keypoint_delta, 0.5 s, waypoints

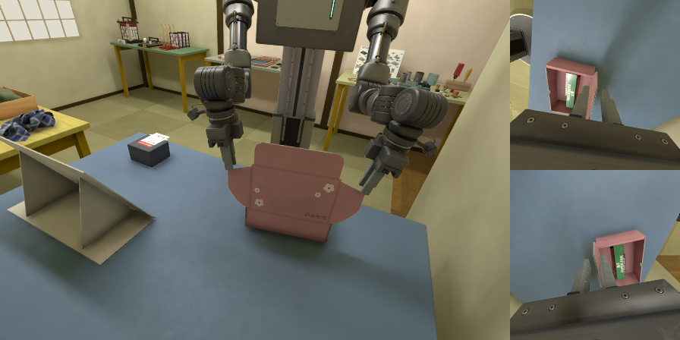R -45 362 577, 17 98 -4, 22 0 98, 17. L 294 362 503, -21 98 5, -21 0 -98, 22. Base. Camera 586, 3 55 83, 100 -6 0

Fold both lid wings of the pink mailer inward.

R506532499502500504500500495 L494531501502501506499501492 B500500501
